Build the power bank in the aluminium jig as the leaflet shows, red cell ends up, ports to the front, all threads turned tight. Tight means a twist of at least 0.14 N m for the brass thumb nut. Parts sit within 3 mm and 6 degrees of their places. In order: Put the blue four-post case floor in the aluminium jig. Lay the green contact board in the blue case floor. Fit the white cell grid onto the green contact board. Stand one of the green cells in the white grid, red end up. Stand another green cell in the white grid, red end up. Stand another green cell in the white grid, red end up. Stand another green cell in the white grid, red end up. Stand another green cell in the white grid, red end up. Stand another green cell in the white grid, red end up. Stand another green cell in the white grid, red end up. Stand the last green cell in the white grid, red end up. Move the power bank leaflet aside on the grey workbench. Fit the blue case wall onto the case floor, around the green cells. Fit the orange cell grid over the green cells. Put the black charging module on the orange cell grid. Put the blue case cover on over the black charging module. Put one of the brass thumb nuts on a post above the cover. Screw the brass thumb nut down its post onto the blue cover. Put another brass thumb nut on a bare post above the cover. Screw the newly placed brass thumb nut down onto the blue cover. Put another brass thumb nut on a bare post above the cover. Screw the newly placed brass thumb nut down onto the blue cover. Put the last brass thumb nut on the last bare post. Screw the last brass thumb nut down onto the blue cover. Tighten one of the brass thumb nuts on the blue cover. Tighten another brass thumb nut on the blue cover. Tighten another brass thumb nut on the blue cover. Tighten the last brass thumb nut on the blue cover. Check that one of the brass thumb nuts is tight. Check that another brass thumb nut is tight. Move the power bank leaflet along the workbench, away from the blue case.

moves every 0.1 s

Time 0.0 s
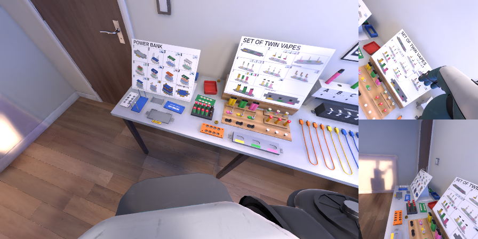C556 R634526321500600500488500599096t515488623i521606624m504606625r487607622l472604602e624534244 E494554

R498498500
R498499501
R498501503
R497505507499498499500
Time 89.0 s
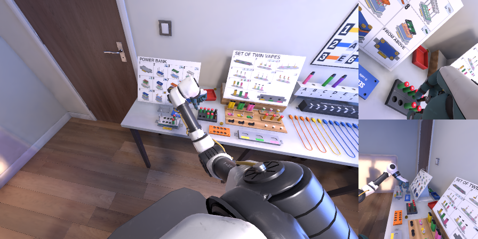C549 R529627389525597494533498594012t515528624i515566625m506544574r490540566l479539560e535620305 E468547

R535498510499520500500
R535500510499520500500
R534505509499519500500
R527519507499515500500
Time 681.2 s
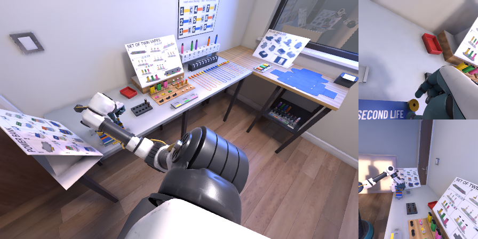C548 R417636373500600500479500598016t515525624i515568625m506544574r490540566l479539560e485622310 E431547

R500497499500480501500
R501498499500481501500
R501498499500481500500
R501498498500481500500
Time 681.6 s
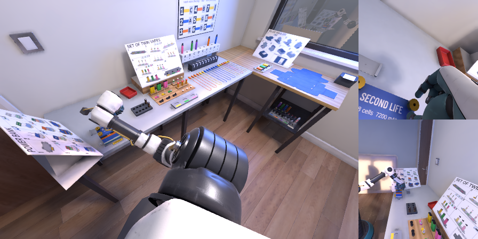C548 R417636373500600500449500586016t515525624i515568625m506544574r490540566l479539560e492622315 E431547

R500498498500481500500
R500498498500482500500
R500499499500489501500
R501500499
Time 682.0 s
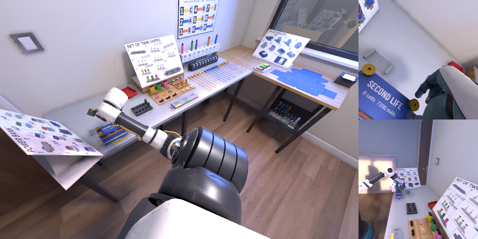C548 R417636372501600500431500573016t515525624i515568625m506544574r490540566l479539560e498620319 E431547

R500500499500499500500
hold
R500498499500500500500
hold
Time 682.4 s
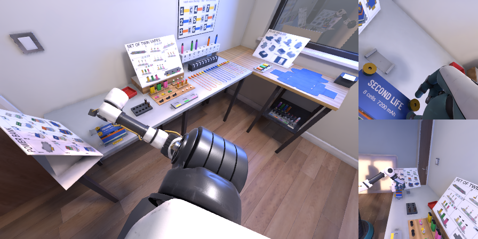C548 R417636372500600500430500571016t515525624i515568625m506544574r490540566l479539560e498620320 E431547

hold
R501499499
R501500499t500504500i500496500
hold
Rt500504500i500496500
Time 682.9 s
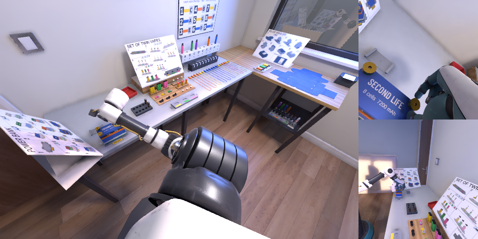C548 R417637372500600500430500572012t515528624i515566625m506544574r490540566l479539560e499620320 E431547

Rt500504500i500496500
Rt500504500i500496500
Rt500504500i500496500
Rt500503499i500496499
Rt501509497i502490497m500500497r500500498l500500498
Rt502515495i503485495r500500497
